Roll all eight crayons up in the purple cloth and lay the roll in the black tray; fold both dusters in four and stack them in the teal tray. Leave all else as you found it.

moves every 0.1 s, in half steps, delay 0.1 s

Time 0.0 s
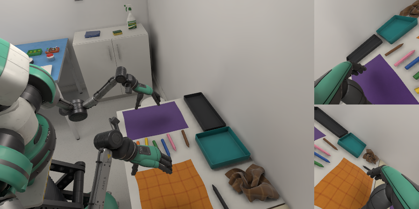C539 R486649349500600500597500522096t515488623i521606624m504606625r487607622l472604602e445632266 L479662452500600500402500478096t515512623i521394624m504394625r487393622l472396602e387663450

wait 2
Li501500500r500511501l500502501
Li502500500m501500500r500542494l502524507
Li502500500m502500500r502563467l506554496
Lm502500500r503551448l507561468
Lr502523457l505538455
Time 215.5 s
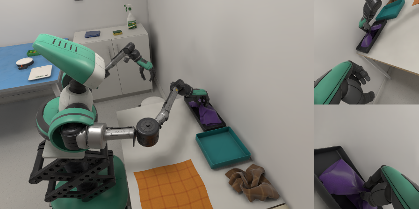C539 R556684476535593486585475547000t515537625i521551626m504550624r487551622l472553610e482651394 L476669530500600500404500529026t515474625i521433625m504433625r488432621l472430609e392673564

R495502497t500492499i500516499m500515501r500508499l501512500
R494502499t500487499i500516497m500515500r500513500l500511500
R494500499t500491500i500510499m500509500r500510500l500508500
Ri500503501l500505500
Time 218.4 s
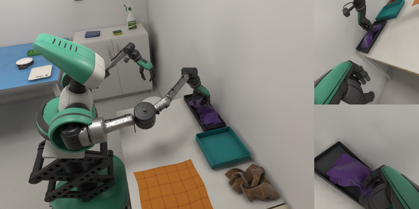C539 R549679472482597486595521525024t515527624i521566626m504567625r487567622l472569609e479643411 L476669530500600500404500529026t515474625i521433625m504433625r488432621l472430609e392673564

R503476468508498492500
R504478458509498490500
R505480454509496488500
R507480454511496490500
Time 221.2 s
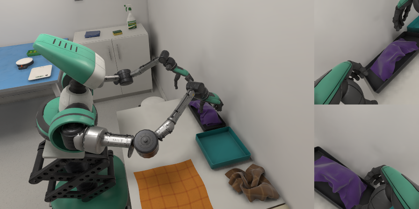C539 R559672451500599512594496533066t515506624i521587626m504587625r487588622l472590609e481650377 L533672506504599489400504498066t515494625i521413625m504413625r487412622l473412610e438670539

R509504498 L566506472495488497500
R507512497504500501500 L559512475497488497500
R508516502 L546518480499492498500
R507520504 L533522483
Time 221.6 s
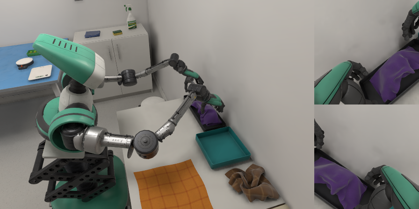C539 R561674451500599515594495533066t515506624i521587626m504587625r487588622l472590609e481651377 L546674501506599487401504490066t515494625i521413625m504413625r487412622l473412610e446665528

R507524504 L521526489
R507528504 L512528491
R507528506 L510530492
R507526506 L508528494
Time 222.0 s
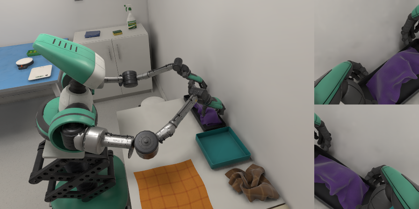C539 R562679452500599515594495533066t515506624i521587626m504587625r487588622l472590609e481653378 L551679498506599487401505489066t515494625i521413625m504413625r487412622l473412610e448665524

R503526503 L505524495
R502524500 L503524497
R500520500 L500522498
R500520500 L500520500
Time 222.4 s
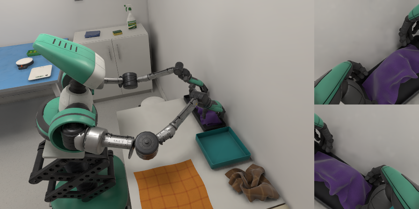C539 R564686453500599515594495533066t515506624i521587626m504587625r487588622l472590609e481655379 L553686497506599487401505489066t515494625i521413625m504413625r487412622l473412610e448667523

R500520500 L500520502
R500518500 L498520501
R498510500 L498512500
hold
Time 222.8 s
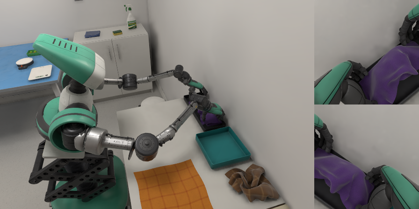C539 R564690453500599515594495533066t515506624i521587626m504587625r487588622l472590609e480657379 L553690497507599487401505489066t515494625i521413625m504413625r487412622l473412610e447670523

hold
R500500500
L500498500
hold
hold
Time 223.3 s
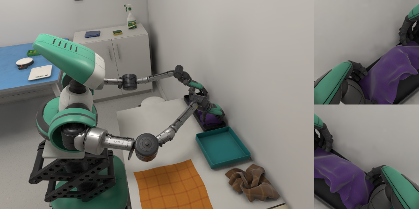C539 R564690453500599515594495533066t515506624i521587626m504587625r487588622l472590609e480658379 L553690497507599487401505489066t515494625i521413625m504413625r487412622l473412610e447670523

L500498498
hold
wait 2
R500504500500498502500 L500504500500500502500
R500510500 L500510500499500504500
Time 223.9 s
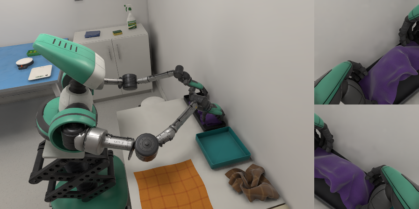C539 R564690453500599515594495533066t515506624i521587626m504587625r487588622l472590609e480658379 L553690497507599487401505489066t515494625i521413625m504413625r487412622l473412610e447670523

R500514500499500504500 L500512500499500504500
R500514500499500504500 L500516500499500504500
R500512500 L500520500
R502512500 L500522500
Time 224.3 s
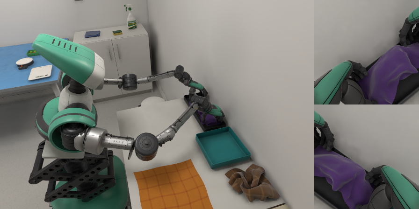C539 R564692453498599515594497534066t515506624i521588626m504587625r487588622l472590609e480658380 L553691497505599487401504488066t515494625i521413625m504413625r487412622l473412610e448669522

R504510501500500502500 L500524502
R504508501 L500526502
R502510500 L500528502500502508500
R504510501 L502530500m500501501
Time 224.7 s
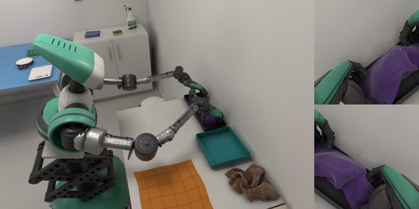C539 R563694453497599515594498534065t515507624i521588626m504586625r487588622l472590609e480659380 L553691497507599487401506488066t515494625i521413625m504412625r487412622l473412610e447670522

Rm500502500 L502530500498500510500
Lm500500502
hold
R504508501
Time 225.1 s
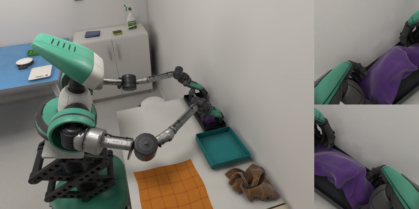C539 R563694453497599515594498534065t515507624i521588626m504586625r487588622l472590609e480659380 L553691497508599487401506489066t515494625i521413625m504413625r487412622l473412610e447671522

Rt500499501m500503500
hold
Ri500499499
Rm500499500r500498500l500499500 Li500502500m500502501r500502500l500499500
R506506501t500503500i500498500r500495500l500495500 L502518500t500496500i500503500m500501500r500506500l500504500
R506504501t501518498i500491500m500495499r500495500l500495500 L502506500t501482499i500510500m500505500
